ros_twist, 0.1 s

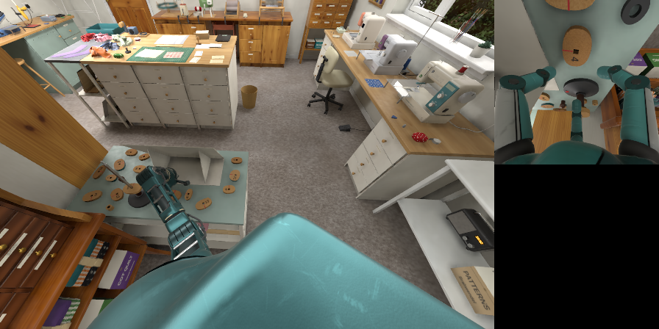R 625 -141 861, 36 18 -91, -7 98 17, 74, tips 0 -45 152, 39 23 152, -39 23 153. Base. Head -54 53. Camera 73 -60 1581, 35 -49 -80, -81 -58 0

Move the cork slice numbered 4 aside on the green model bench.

twist: {linear: {x: -0.007, y: -0.015, z: -0.033}, angular: {x: 0.12, y: -0.03, z: -0.21}}
gripper: {position: 0.074}
thumb: {thumb_x: 0.000, thumb_y: 0.000, thumb_z: 0.000}
index: {index_x: 0.000, index_y: 0.000, index_z: 0.000}
middle: {middle_x: 0.000, middle_y: 0.000, middle_z: 0.000}
cmd_vel: {linear: {x: 0.000, y: 0.000}, angular: {z: 0.00}}
head: {pan: 0.00, tilt: 0.00}
